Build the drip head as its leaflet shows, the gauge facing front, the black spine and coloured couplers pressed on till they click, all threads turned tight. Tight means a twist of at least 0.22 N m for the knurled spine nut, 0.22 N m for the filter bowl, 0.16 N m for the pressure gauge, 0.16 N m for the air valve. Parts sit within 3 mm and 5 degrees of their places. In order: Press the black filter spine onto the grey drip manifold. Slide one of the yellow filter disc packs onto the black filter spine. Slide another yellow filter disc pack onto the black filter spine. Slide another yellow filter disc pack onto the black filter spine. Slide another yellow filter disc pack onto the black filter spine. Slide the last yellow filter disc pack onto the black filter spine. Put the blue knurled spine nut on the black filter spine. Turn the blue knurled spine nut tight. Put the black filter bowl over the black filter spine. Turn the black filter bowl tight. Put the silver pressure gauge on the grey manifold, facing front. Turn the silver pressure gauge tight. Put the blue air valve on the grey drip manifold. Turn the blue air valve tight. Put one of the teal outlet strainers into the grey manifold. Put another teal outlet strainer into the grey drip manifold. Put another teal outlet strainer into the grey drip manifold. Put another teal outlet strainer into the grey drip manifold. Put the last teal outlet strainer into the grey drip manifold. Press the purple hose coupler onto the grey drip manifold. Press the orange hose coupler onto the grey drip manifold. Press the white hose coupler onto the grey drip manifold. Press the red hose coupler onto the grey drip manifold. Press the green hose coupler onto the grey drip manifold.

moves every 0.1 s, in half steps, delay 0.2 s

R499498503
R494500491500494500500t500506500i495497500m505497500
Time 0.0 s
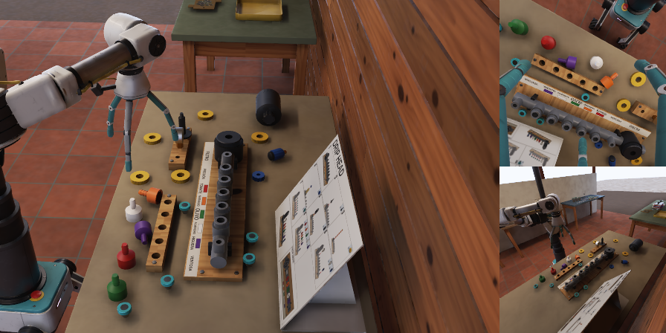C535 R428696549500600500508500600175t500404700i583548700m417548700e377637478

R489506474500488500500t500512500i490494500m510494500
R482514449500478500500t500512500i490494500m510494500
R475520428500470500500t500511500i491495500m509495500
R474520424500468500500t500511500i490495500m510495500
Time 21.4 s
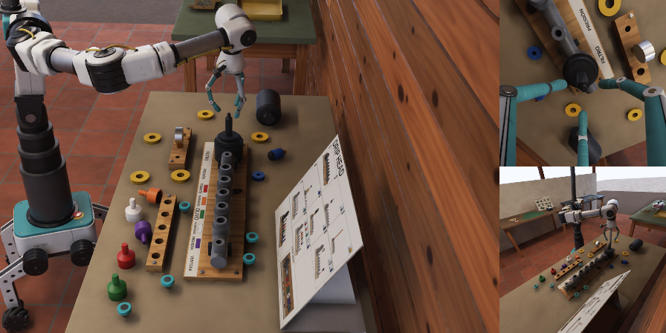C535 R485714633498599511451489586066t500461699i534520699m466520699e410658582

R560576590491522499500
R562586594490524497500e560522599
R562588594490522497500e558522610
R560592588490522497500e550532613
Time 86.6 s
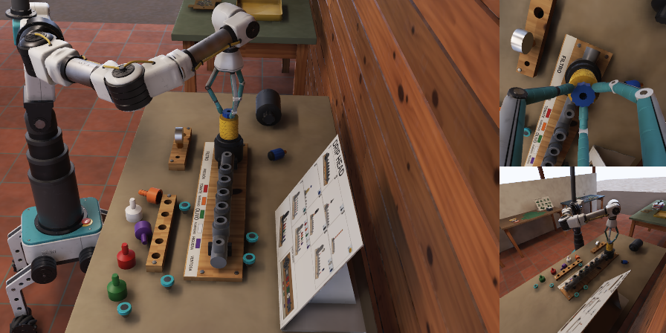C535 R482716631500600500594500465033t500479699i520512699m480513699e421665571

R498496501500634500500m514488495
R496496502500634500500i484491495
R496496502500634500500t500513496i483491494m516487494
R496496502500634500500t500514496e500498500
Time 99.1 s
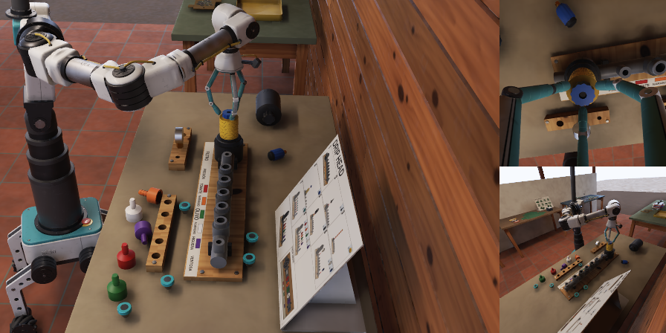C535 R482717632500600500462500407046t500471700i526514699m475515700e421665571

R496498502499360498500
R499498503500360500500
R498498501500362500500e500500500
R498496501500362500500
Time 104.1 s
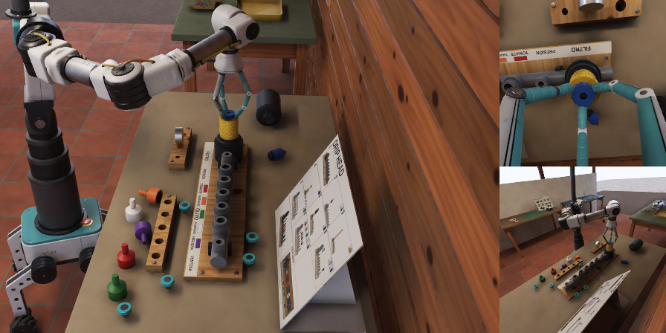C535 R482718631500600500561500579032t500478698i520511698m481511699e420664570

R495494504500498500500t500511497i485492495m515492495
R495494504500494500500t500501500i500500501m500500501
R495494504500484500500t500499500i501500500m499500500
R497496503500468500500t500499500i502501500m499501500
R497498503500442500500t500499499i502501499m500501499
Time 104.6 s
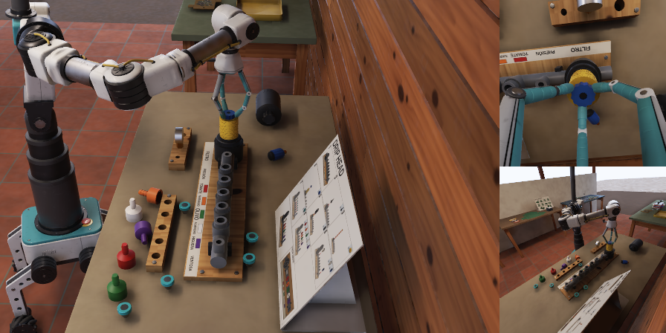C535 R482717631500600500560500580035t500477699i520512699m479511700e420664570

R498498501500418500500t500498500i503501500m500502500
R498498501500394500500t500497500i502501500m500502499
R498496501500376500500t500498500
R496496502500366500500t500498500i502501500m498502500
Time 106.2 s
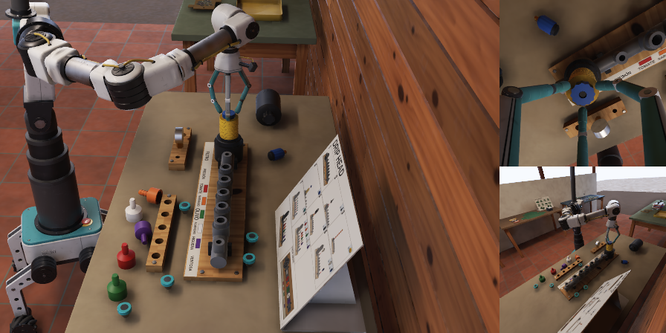C535 R482717632500600500425500434046t500471699i525515700m474514699e421665571

R496498502500362500500
R496496502500362500500e496502495
R496496502500362500500
R498496501500364500500
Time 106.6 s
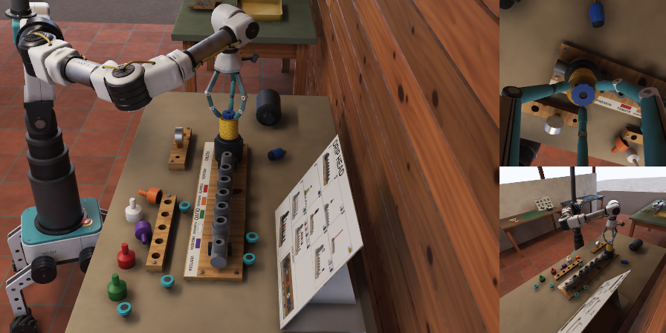C535 R482717632500600500501500400046t500471699i525515700m474514699e421665571

R496498502500364500500
R498498501500362500500e500498500
R496498502500364500500
R496496502500382500500
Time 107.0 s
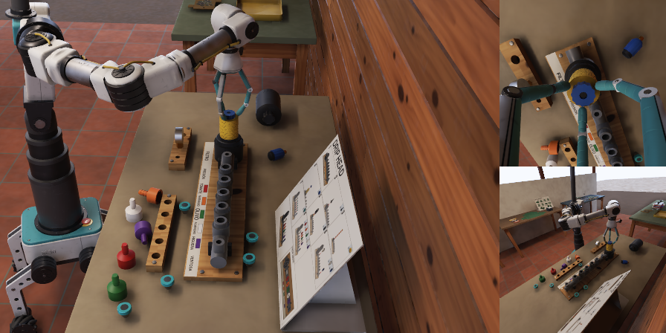C535 R482717632500600500576500435046t500471699i525515700m474514699e421665570

R496496502500408500500
R498496501500444500500
hold
hold
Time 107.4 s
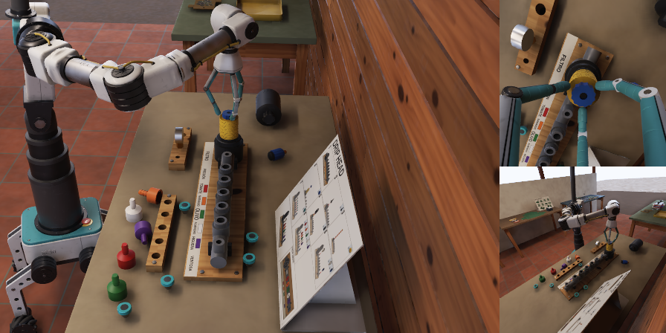C535 R482717631500600500600500502046t500471699i525515700m474514699e421665570

R497498503
R497498503500500500500
Rt500503500i497498500m502499500
R496498502500502500500t500505500i495497500m504498500
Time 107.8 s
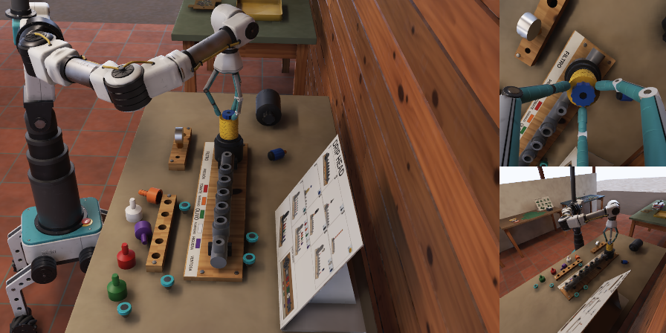C535 R482717631500600500600500505046t500471699i525515700m474514699e421665570

R496496502500504500500t500505500
R498496501500506500500t500505500i496498500m504498500
R498496501500512500500t500504499i495497499m505498499
R498498501500530500500t500513496i483490494m516491495
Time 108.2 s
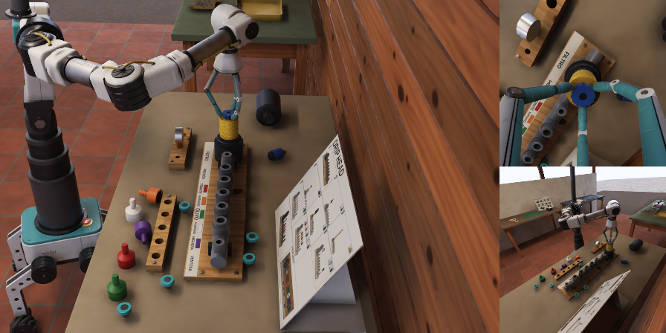C535 R482717632500600500600500503037t500476700i521512700m478513699e421665570

R496498502500550500500t500521493i473485489m526485490
R496496502500578500500t500521493i472486489m526483490
R496496502500602500500t500519493m524484490
R498496501500618500500t500518494i474488490m523484490e500496500
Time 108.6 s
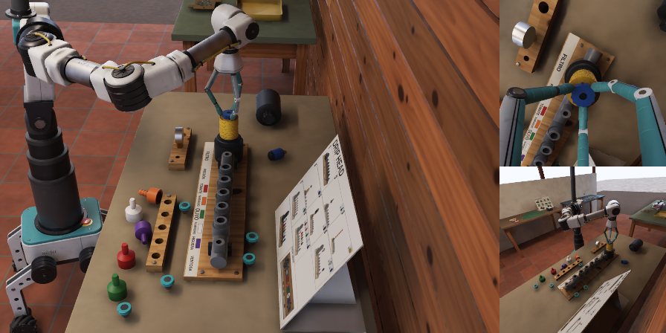C535 R482717632500600500598500482032t500479699i520510699m480513699e421666570

R498496501500624500500t500517495i474489490m522484491
R496496502500626500500i473489490m523483491
R496496500500626500500t500518494m523483490
R496496500500626500500
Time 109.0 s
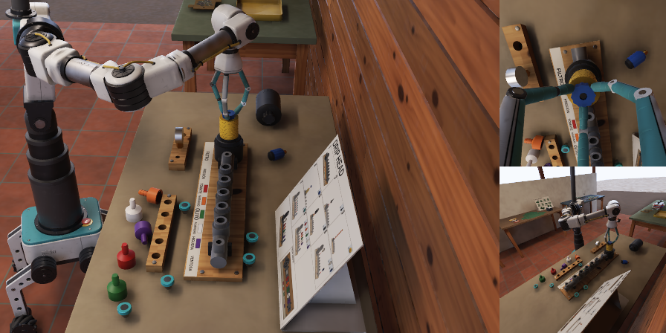C535 R482718632500600500562500421032t500479698i520510699m481513699e421665570

R496496500498626501500
R496496500498626501500i472489489m523483490e501494502
R494496502500626500500
R494496500500626500500t500519494i471489489m524482490
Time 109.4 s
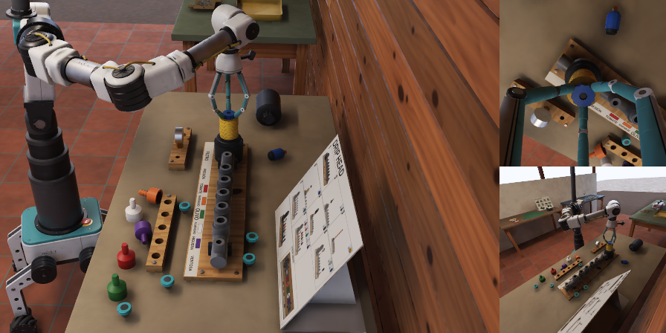C535 R483718632500600500478500402032t500478698i520510699m480512699e421665571

R494496500500624500500
R494496502500614500500t500520493i470490488m525482489
R493496503500602500500
R493496503500592500500
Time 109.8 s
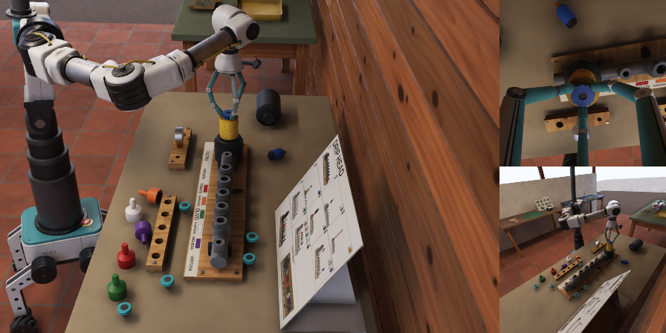C535 R483718631500600500422500438032t500478698i519510699m480512699e421665570

R493496505500584500500t500522493i469489488m527482488
R493496505500582500500m528482488
R495496504500580500500t500523493i469489488m528481488e500496500
R495496504500580500500
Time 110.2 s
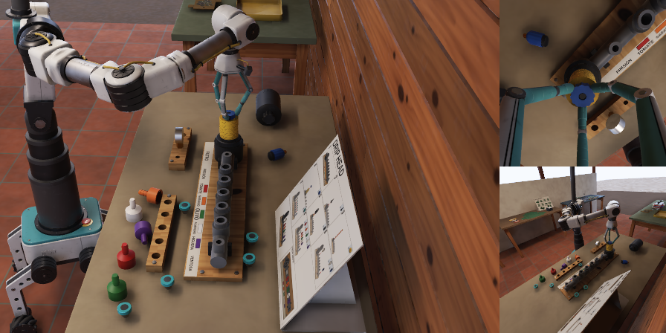C535 R483718631500600500400500490032t500478698i519510698m480511699e421665570

R495496504500580500500
R495494504500582500500
R496494506500582500500
R496494506500582500500
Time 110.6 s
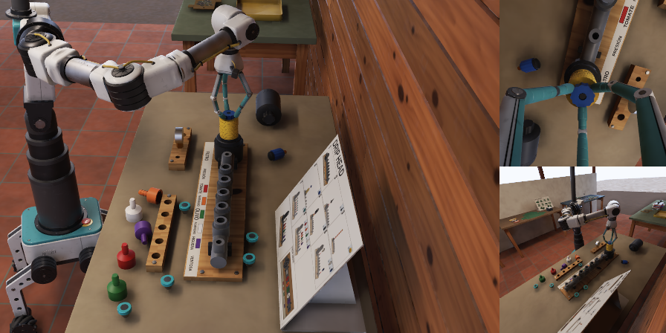C535 R483718631500600500408500540032t500478698i519510698m480511699e420665570

R496494506500580500500
R495494504500580500500t500522493i467491488m526480488
R495494504500578500500
R495494504500564500500t500521493i466495488m523477488
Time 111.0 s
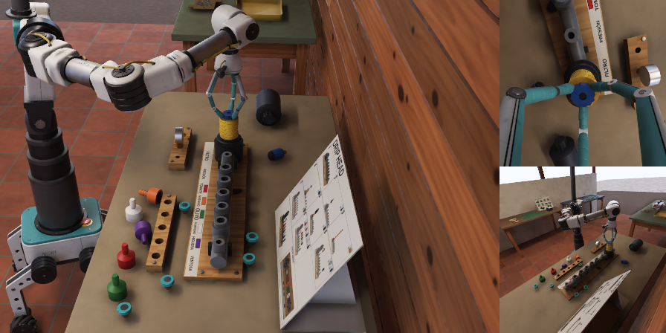C535 R483718631500600500439500579032t500478698i520508699m481513699e421665570

R495496504500546500500e500498500
R495494504500534500500t500519494i466499489m520474489
R495494504500530500500
R496496502500494500500i465501489m519473489
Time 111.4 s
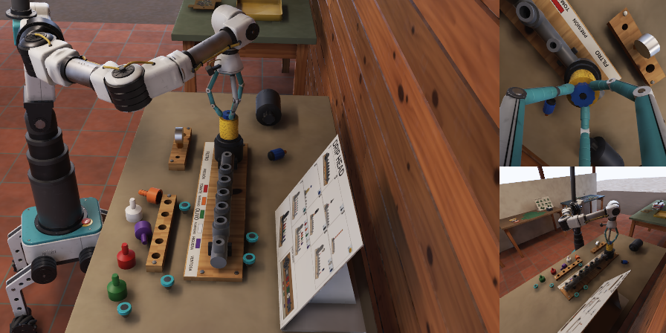C535 R482718631500600500471500596031t500479698i521506698m483515698e421665570

hold
Ri465502489m519472489
hold
hold
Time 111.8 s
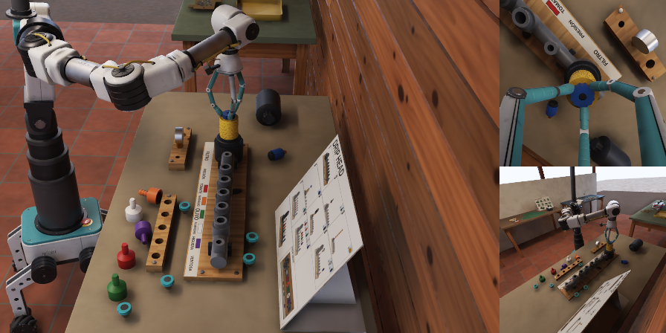C535 R482718631500600500470500595031t500479698i519508699m480513699e421665570

R499496503500504500500t500513496i477498493m517484493
R499494503t500504499i493500498m505495498
R500476504t500499500i501500500m500501500
R503460512502498499500t500499500i501501500m499500500
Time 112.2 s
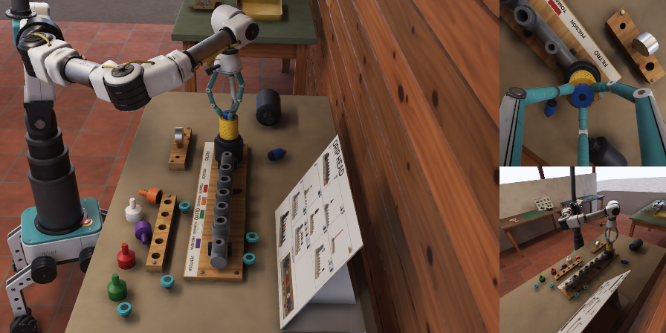C535 R482718631500600500470500595032t500479698i519508699m480513699e421665570

R513458538506482498500t500498500i501501500m498500500
R525476567510462498500t500496500i504503500m496502500
R541502600516440496500t500489501i510507501m491504501
R550520622519428494500t500484501i513510500m487506500
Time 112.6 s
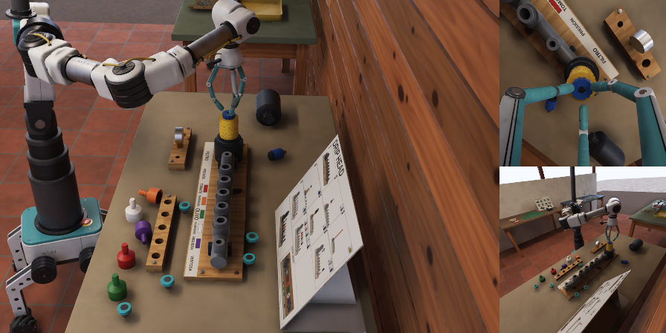C535 R484712635500600502465498593036t500477698i521509699m478514699e424663574

R554530633522422491500t500482501i515511500m485508500
R556536637523420487500t500482500i516510500m484509500
R556540637524420484500t500482500i516509500m484509500
R553542636524420479500t500482500i516509500m484509500
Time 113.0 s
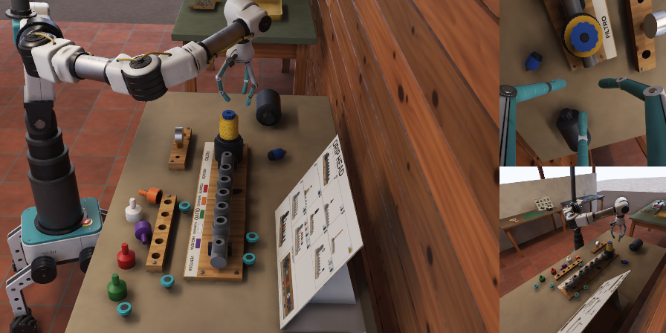C535 R493716657500599514428490568072t500457699i536521699m463522699e433666589

R552546634523424478500
R550552624523430478500i506504500
R537554597518448482500
R524552564512466487500
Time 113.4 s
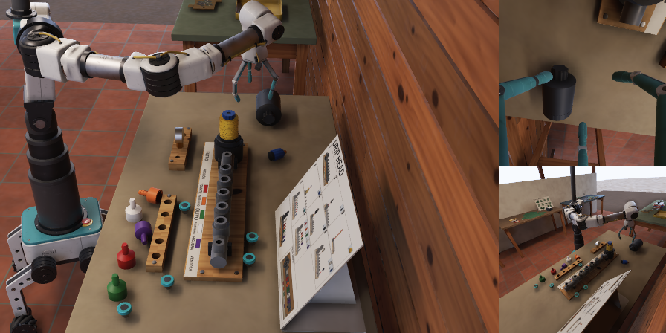C535 R505725685500596529402494519114t500437699i554531699m445532699e440672605

R510532530507484491500
R503514512
hold
R496498500499500498500
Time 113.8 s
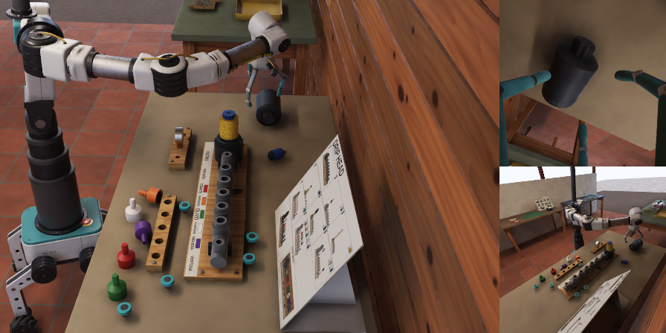C535 R509732694500594534400499503115t500437699i555532699m445532699e441677611

hold
hold
hold
hold
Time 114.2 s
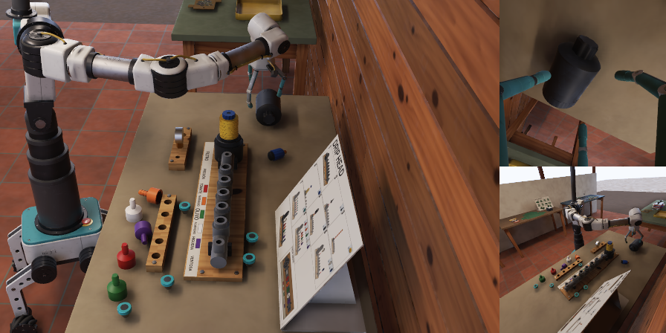C535 R509733694501594534400500503115t500437699i555532699m445532699e441677610

Rt500493501i490494500m511494500
hold
Rt500493501
Rt500493500
Rt500493500
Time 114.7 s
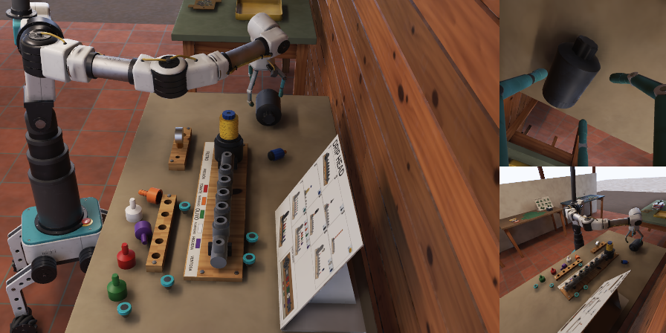C535 R509733694501594534400500503105t500429700i545526699m455526699e441677610

Rt500493500
Rt500494500
Rt500494500
Rt500494500
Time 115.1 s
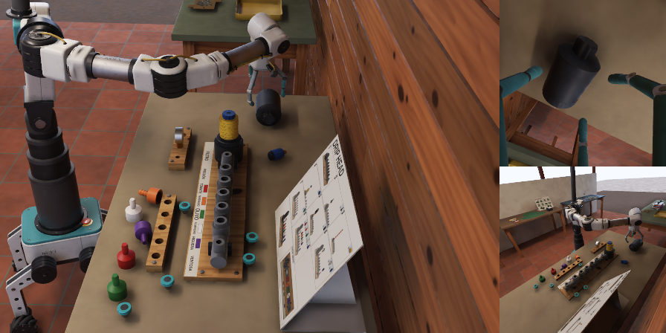C535 R509733694501594534400500503110t500420700i545526699m455526699e441677610

Rt500494500
Rt500493499
Rt500494499
hold
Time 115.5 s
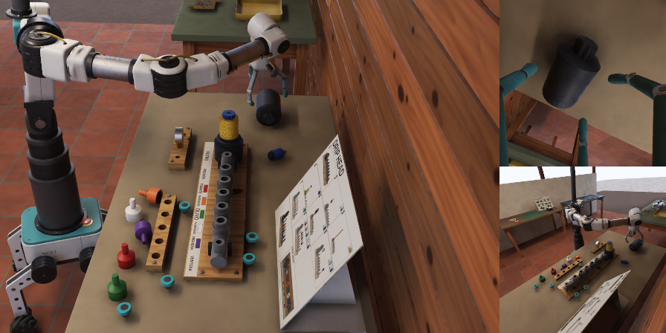C535 R509733694501594534400500503116t500412700i545526699m455526699e441677610

R497502503
R497520510
R498542516500498500500
R498558520
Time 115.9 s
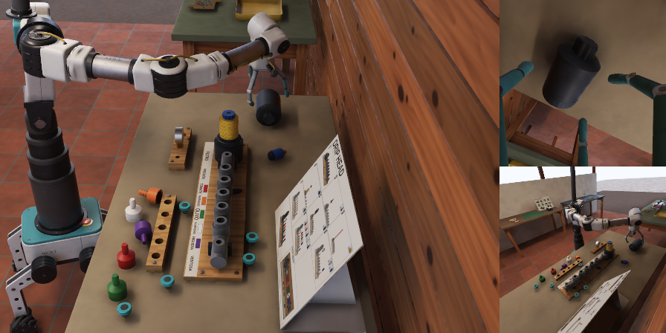C535 R509735695501594534400500503118t500408699i545526699m455526699e441677611

R498562522
R496558521
R495550519
R496532512
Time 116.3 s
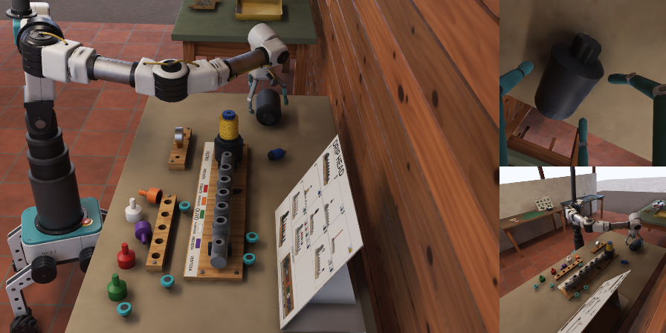C535 R509746698500594534400499502118t500408699i545526699m455526699e441683614

hold
hold
R496498502
hold
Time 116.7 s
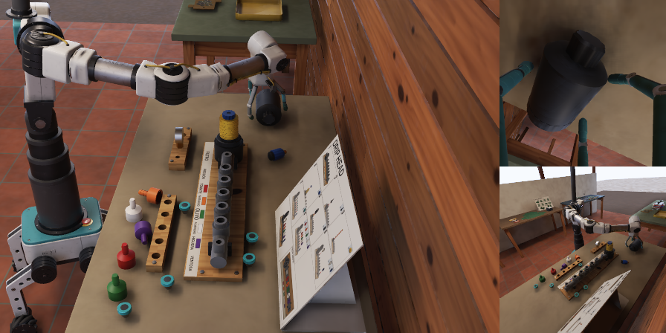C535 R509749699500594534400500502118t500408699i545526699m455526699e441685615

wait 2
Rt500512501i482489500m518489500
Rt500518503
Rt500518502i482490500m518490500
Rt500518501m509495500
Rt500522502i487492499m514490499
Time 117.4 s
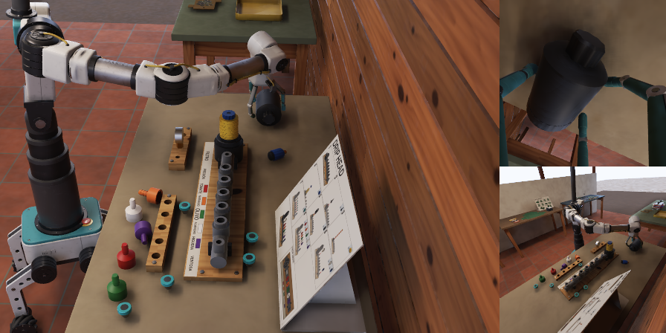C535 R509749699501594535400500502087t500420701i529517700m470518700e441685615

Rt500527502i483487497m517485497
Rt500529502i482483496m517480495
Ri481479494m517476494
Ri482477493m516473493
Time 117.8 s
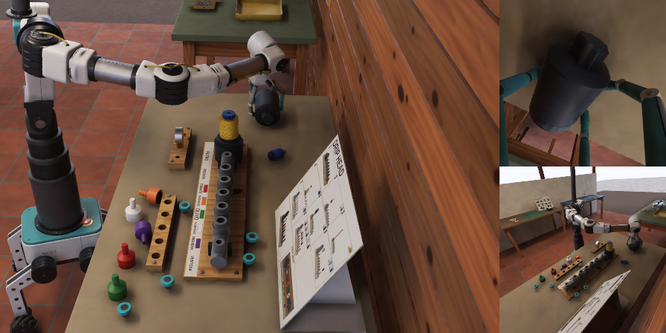C535 R509749699501594535400500502083t500425701i527519701m472520701e441685614

Ri484475493m514471493
hold
hold
R498470501
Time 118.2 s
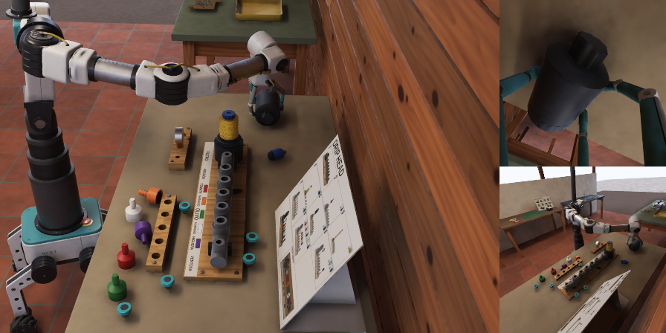C535 R509749699500594535400500502082t500422700i525517701m471516701e441685615

R497438499499498498500
R493396492499492492500
R487372477500484483500
R477364453498472468500e484440424
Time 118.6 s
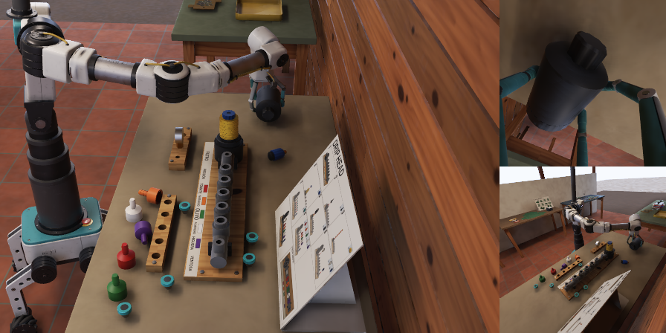C535 R508738698502594534400502500082t500421700i525516701m470516701e442681613

R468370431496460454500e469446392
R459390409490446439500e452458366
R453408394487438430500e434474352
R450432387478434425500
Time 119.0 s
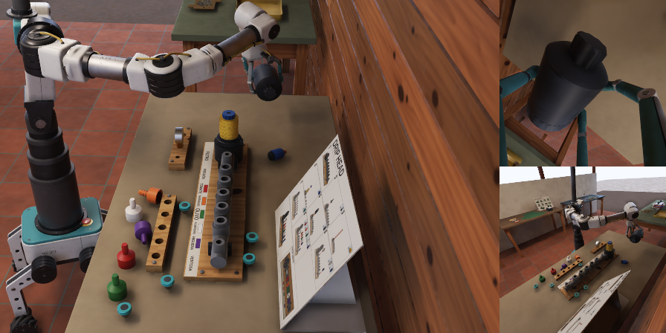C535 R504716685522591534409532473082t500421700i525516701m470516701e436671595

R449444385473434423500
R447456386466436421500
R447460386461438421500
R447462386456442423500
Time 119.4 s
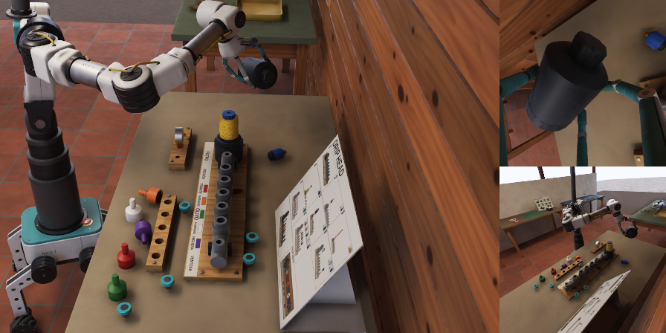C535 R499707667548581534445557439082t500421700i525516701m470516701e419669568

R447464386449446423500
R449468385445452423500
R452472386441458423500
R454476391440464427500
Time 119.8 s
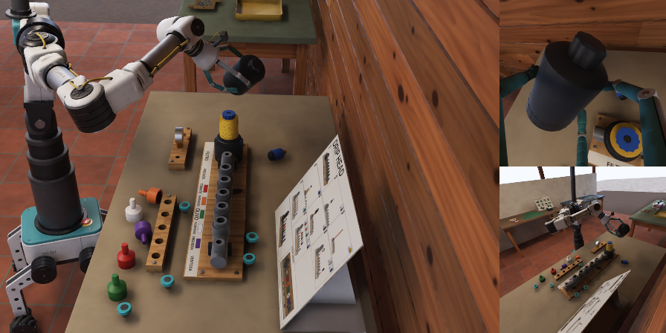C535 R490699642575558532504544410082t500421700i525516701m470516701e393670548

R456486401442470433500e327502447
R467502425454480450500e365502466
R477516453469488467500
R489516479485494484500
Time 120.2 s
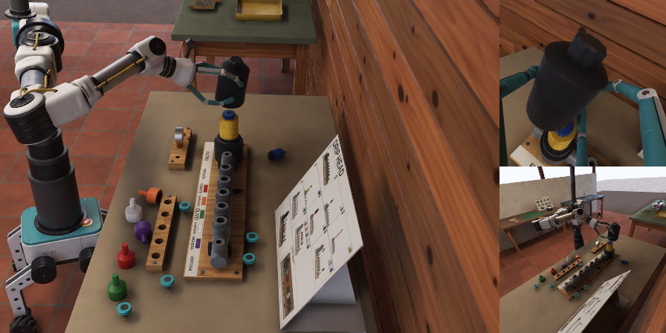C535 R484696625588537530530506405082t500421700i525516701m470515701e364671537

hold
hold
hold
hold
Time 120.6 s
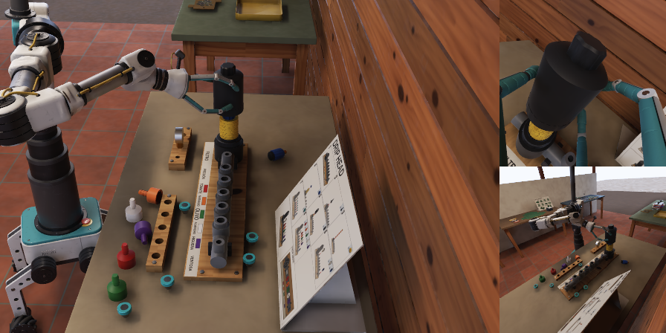C535 R484698623589535530532500405082t500421700i525516701m470515701e358671537

R500502504496500502500
R500510504493500503500
R500530504
R499550503
R497566503
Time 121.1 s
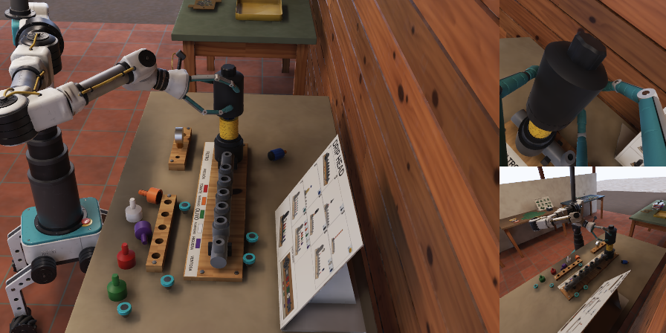C535 R484700624588537529532498405082t500421700i525516701m470515701e360670537

R497572503
R497574503
R496570502
R496560502
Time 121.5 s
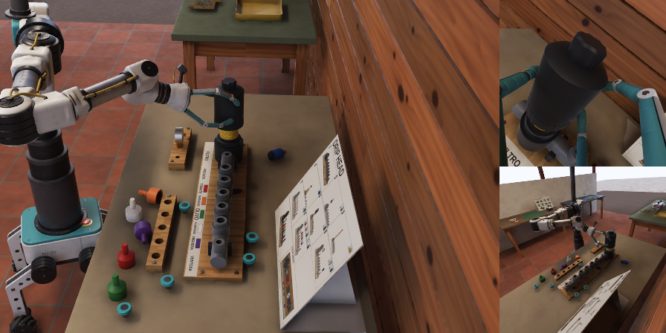C535 R484715624588537529532498405082t500421700i525516701m470515701e362671537

R496544502
R496524502
hold
hold
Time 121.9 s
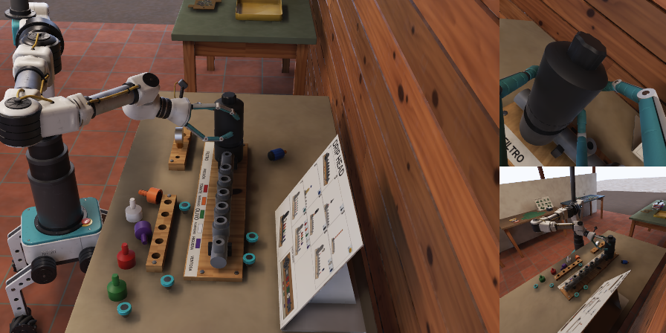C535 R484723624589536529532498405082t500421700i525516701m470515701e363672537

hold
Rt500494501i519511500m480511499
Rt500497502i521513501m478513500
Rt500499503i524514502m476514501
R499498503t500493500i516510499m488508500
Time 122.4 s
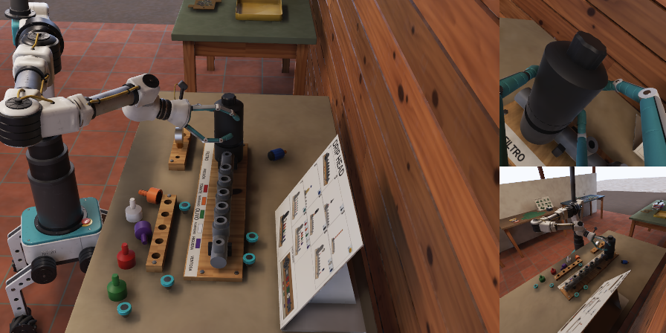C535 R484723624588537529532498405103t500418701i537522701m457522701e364672537

Rt500491499i501501499m503499500
Rt500491497i495497498m508495499
Rt500496498i494495499m508496499
Rm504499499
